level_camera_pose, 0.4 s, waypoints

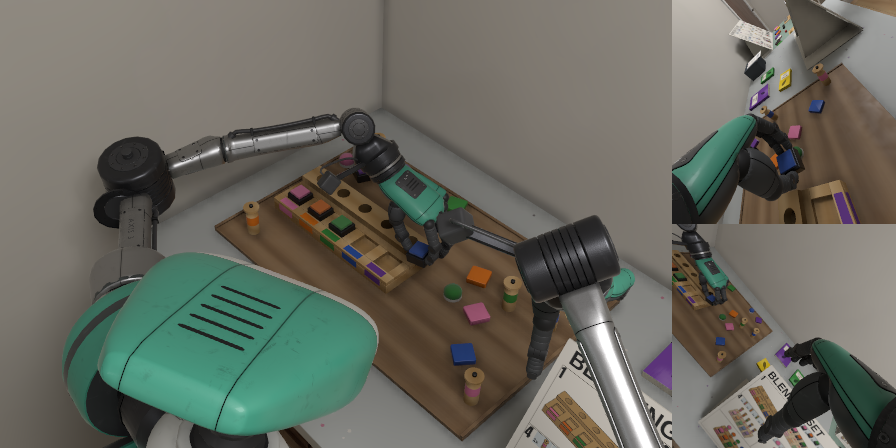R 210 649 542, 0 100 0, 52 0 85, 96, tips 15 -12 123, 21 106 124, 4 106 125, -13 107 122, -28 104 102. L 112 909 919, 12 99 0, -79 9 60, 30, tips 15 -24 124, 24 -69 125, 7 -69 125, -10 -41 57, -21 -41 52. Base. Camera 1009, -1 68 73, 100 2 0
R552662386500600500552500585096t500500500i500500500m500500500r500500500l500500500 L528727480512599500421509560030t500500500i500500500m500500500r500500500l500500500 B500500500

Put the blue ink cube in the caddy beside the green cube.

L509733497517598498432514572015t501489498i499506499m500506499r499499500
